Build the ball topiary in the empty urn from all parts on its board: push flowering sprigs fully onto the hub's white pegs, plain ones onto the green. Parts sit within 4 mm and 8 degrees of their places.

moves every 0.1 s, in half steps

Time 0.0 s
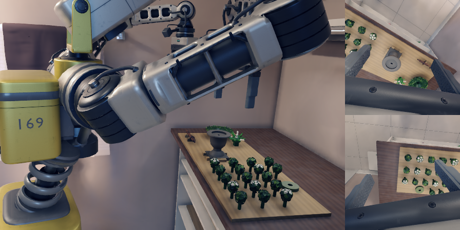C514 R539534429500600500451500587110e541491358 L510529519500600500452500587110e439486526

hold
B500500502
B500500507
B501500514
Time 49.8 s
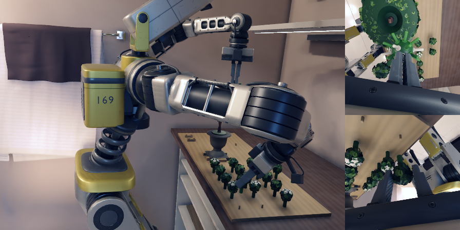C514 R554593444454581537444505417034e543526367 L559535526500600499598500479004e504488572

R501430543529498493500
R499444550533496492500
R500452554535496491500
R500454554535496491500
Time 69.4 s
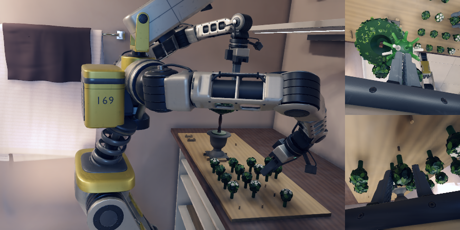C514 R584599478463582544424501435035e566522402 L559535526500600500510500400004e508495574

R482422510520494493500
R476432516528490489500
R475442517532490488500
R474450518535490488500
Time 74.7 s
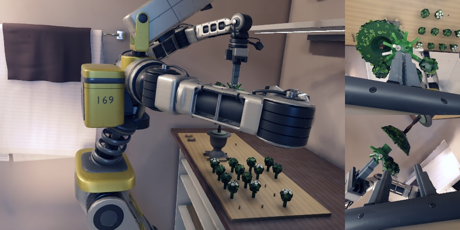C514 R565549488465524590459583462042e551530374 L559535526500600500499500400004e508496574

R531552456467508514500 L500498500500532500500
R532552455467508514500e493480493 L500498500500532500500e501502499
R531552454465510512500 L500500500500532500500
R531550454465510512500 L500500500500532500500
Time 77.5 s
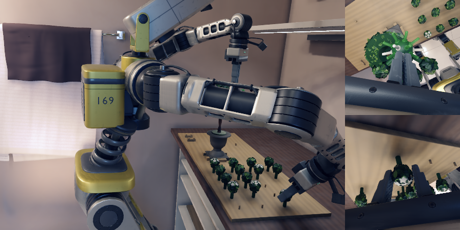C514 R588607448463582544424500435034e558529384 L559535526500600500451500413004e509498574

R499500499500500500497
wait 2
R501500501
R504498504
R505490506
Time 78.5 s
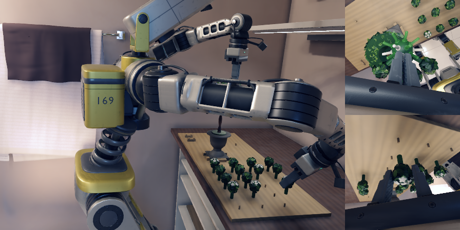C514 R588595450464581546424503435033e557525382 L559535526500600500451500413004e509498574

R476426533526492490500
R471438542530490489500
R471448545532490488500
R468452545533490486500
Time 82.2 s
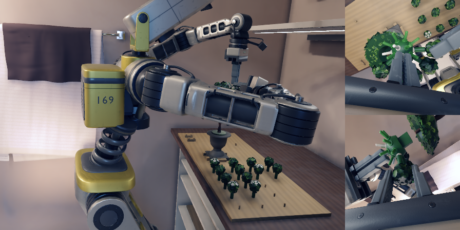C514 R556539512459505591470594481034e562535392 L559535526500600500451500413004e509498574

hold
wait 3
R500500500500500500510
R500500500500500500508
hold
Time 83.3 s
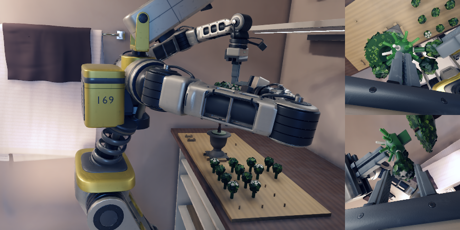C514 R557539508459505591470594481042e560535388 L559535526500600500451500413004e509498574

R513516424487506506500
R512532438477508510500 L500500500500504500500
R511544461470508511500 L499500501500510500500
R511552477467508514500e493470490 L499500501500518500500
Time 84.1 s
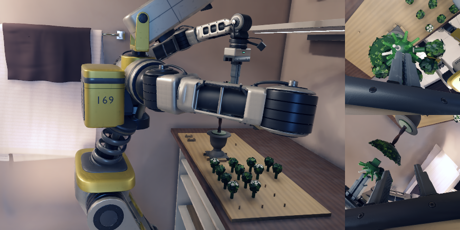C514 R561557490467536587452573452042e552526376 L559535526500600500430500429004e509497575

R510550478465510512500 L500500500500534500500
R510552478467510514500 L500500500500534500500
R510552478467510514500 L500500500500532500500e500498500
R510550478465510512500 L500500500500528500500
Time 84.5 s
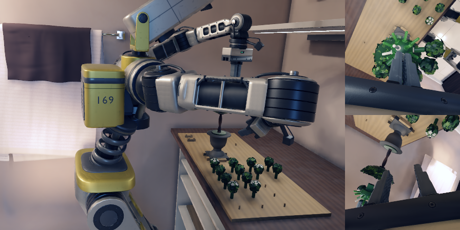C514 R563568485468554578441553439042e553521378 L559535526500600500414500449004e509498575

R508550476465510512500 L500498500500522500500
R507550475467508514500 L500500500500514500500
R508550476468510512500 L500500500
R508550476468510512500e515476529
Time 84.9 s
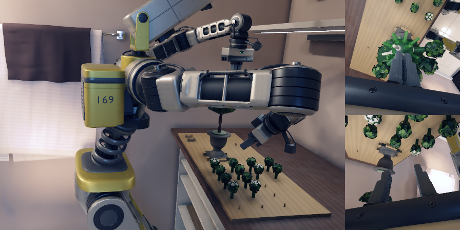C514 R565579480468569565432531433042e556518382 L559535526500600500409500459004e510499575

R507548475467510514500e517482531
R506552476465510512500e518502529
R504562478467508514500e520514528
R502572485474506510500e521532529
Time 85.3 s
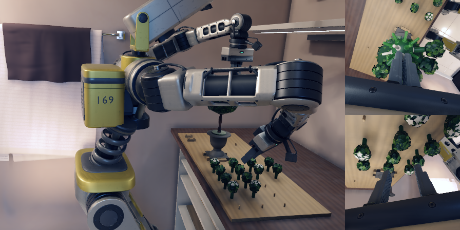C514 R566591475464580548425506434042e560517388 L559535526500600500409500459004e510499575

R497582497486504505500
R493574501
R492550497
R495526497
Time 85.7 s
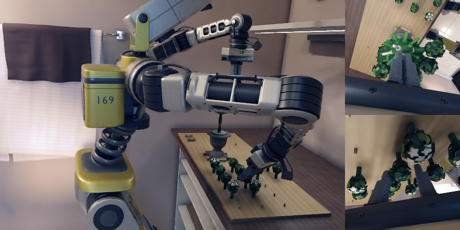C514 R565606474463582544424500435042e562524392 L559535526500600500409500459004e510499575

R499510499
hold
hold
R500500500500500500497
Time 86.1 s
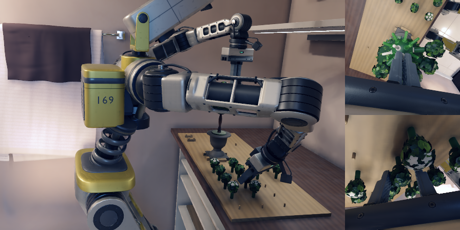C514 R565608474463582544424500435042e563525392 L559535526500600500409500459004e510499575

R500500500500500500496
R500500500500500500497
hold
R499498499500500500497
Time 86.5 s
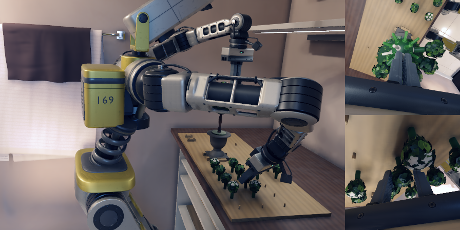C514 R565608474463582544424500435036e563525392 L559535526500600500409500459004e510499575

hold
R497500500500500500497
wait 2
R501500501
R504498504
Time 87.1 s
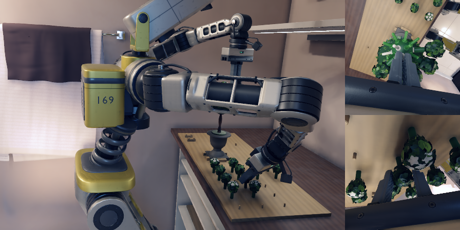C514 R565608474463582544424500435033e563525393 L559535526500600500409500459004e510499575

R505490506
R504476504
R503448503501500499496
R501424504504500499508
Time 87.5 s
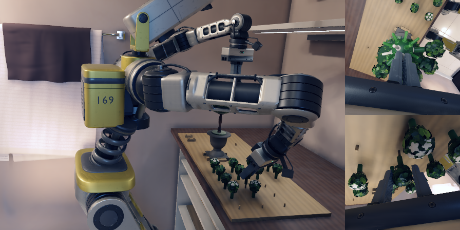C514 R566602475463582544424501435033e562522392 L559535526500600500409500459004e510499575

R495420510514496495500
R491426516526492490500
R489438521532490488500
R490448522532490488500
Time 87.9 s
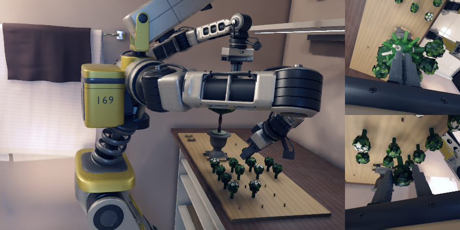C514 R564586478466576555428517433033e558519384 L559535526500600500409500459004e510499575

R490452522532490488500
R489454521532490488500
R489454521533490489500
R490452522535492488500
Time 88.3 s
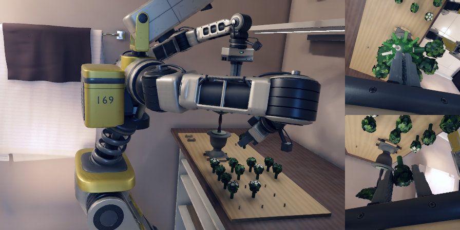C514 R562575482468564570436539434033e554522379 L559535526500600500409500459004e510499575

R489452521533492486500
R489452521532490488500
R489452521532490488500
R488452519533490486500
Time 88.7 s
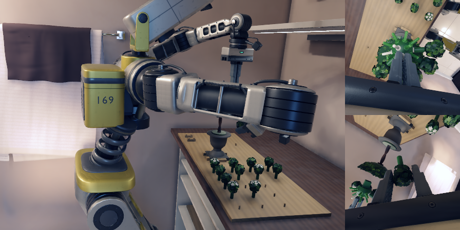C514 R560564487468548582445561443033e552526376 L559535526500600500409500459004e510499575

R486452518533490486500
R488452519532490488500
R488450519533490489500
R488450519533490489500
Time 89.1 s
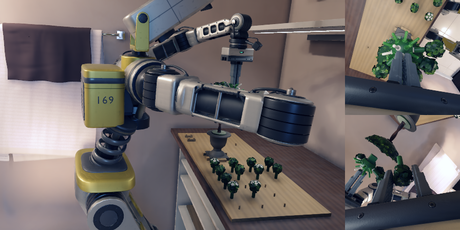C514 R557554491466530589456578456033e551530375 L559535526500600500409500459004e510499575

R486452518533492486500
R488452519533492486500e507516510
R489450523532490488500
R491452532530490489500
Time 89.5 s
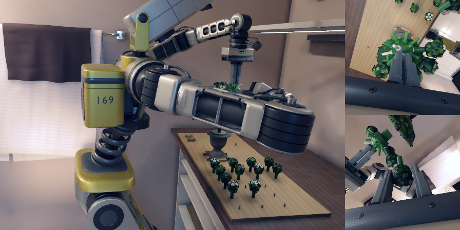C514 R554543496461511592467591475033e552534377 L559535526500600500409500459004e510499575

R499466550520494493500
R505482560
R505492541501500499500
R502498514
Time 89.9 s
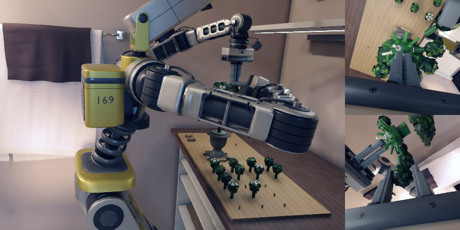C514 R555538506459504591471594482033e559537386 L559535526500600500409500459004e510499575

hold
hold
R500500500499500501509
R501500501497500500500
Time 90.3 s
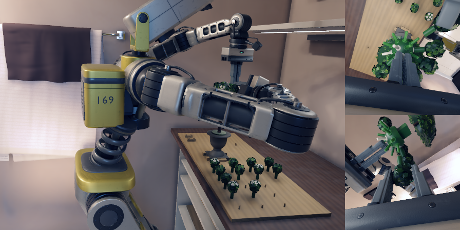C514 R555538506459504591470594482033e559536386 L559535526500600500409500459004e510499575

R501502501497498500500
R500502503497498500500
R500502506
R501502510
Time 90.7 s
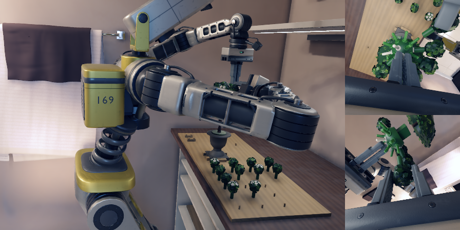C514 R555538507458506591471594480034e559536387 L559535526500600500409500459004e510499575

R502504511
R504504513
R503504516
R503504519
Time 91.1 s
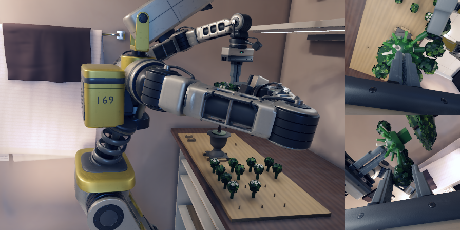C514 R555539510458506591471594480034e561536390 L559535526500600500409500459004e510499575

R503504519
R502504514
R501502507
hold
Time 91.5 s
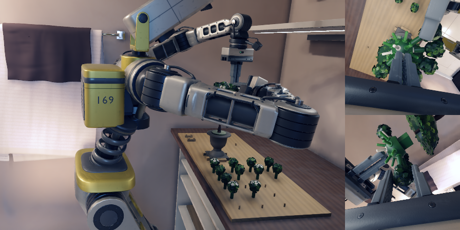C514 R556540513458506591471594480034e562537393 L559535526500600500409500459004e510499575

hold
R500500500500500500510
R500500500500500500508
hold
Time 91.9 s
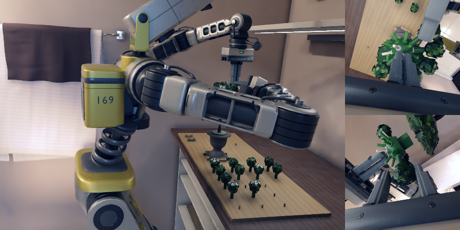C514 R556540513458506591471594480044e562537393 L559535526500600500409500459004e510499575

hold
R502498485
R507494454
R507500430494502503500
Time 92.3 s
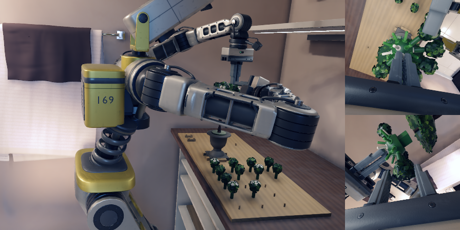C514 R557539508458506591471594480042e560536389 L559535526500600500409500459004e509499575

R504516424485506508500
R499532436477506510500 L500500500500504500500
R497544457470508511500 L500500500500510500500
R494550473468510512500 L501500501500520500500
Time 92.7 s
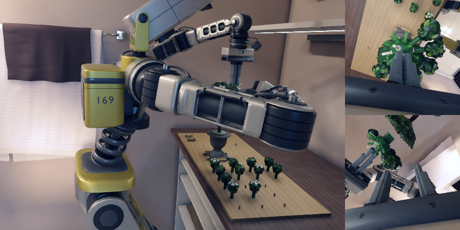C514 R557545495462518591463587467042e553532377 L559535526500600500407500462004e510499575

R494552476467510514500 L500500500500528500500e495486497
R494552476467510514500 L500500500500532500500
R493550477467510514500 L499498501500532500500
R493552477465508512500 L499500501500532500500
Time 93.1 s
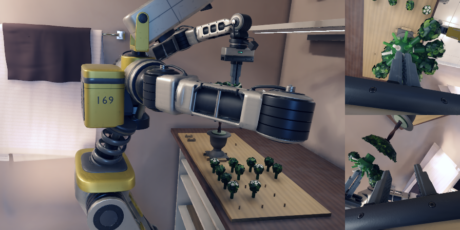C514 R555555490466534588453574453042e550528374 L559535526500600500402500481004e509498575

R493552474465508512500e496474496 L500500500500532500500
R492550473468510512500e497476500 L500498500500532500500
R493550474468510512500 L500498500500532500500
R493552474467510514500 L500500500500530500500
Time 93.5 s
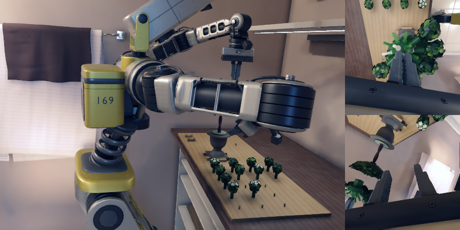C514 R554568484468554578441553439042e550523374 L559535526500600500400500509004e510499575

R492550473465510512500 L500500500500522500500
R492550473465510512500 L500500500500514500500
R492550473467510514500
R492550473467510514500
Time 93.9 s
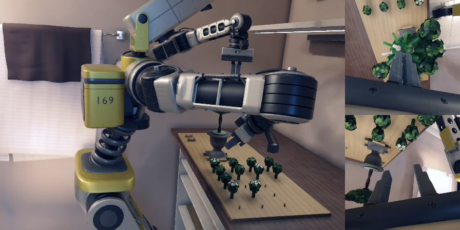C514 R552579478467569564432530433042e551520376 L559535526500600500402500521004e510500575

R492548473467510514500
R490554471468510512500
R489562472468508512500e520506525
R488572481474506510500e524516530
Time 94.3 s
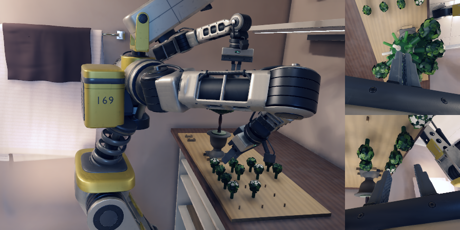C514 R550591472464580548425506434042e555519380 L559535526500600500402500520004e510500575

R490580495486504505500e523536528
R491572502e515544516
R493550498
R495526497
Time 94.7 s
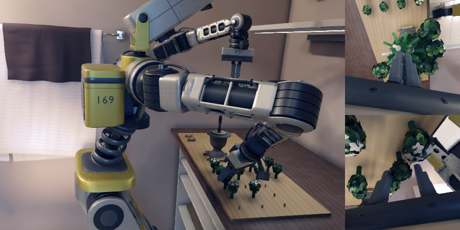C514 R548606471463582544424500435042e558526384 L559535526500600500402500520004e510500575

R496510498
hold
hold
R501500499500500500497
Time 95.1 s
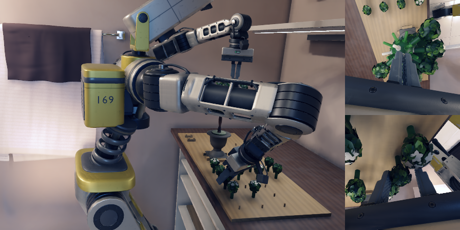C514 R547607471463582544424500435042e558527384 L559535526500600500402500520004e510500575

hold
R500500500500500500497
hold
R500500500500500500497
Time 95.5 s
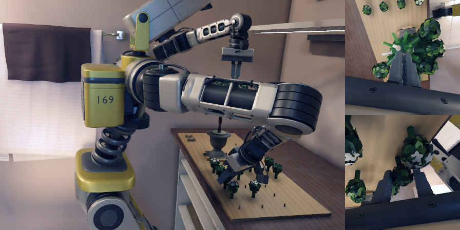C514 R547607471463582544424500435036e558527384 L559535526500600500402500520004e510500575

hold
R499500499500500500497
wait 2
R503500503
R505498506
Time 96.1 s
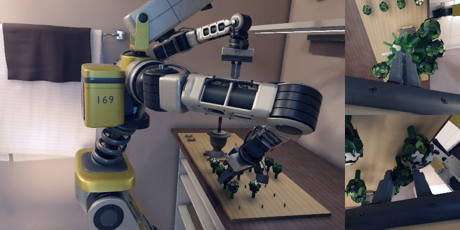C514 R547607471463582544424500435033e558527384 L559535526500600500402500520004e510500575

R507490505
R507476505
R504448504501500499496
R501426504506500497508
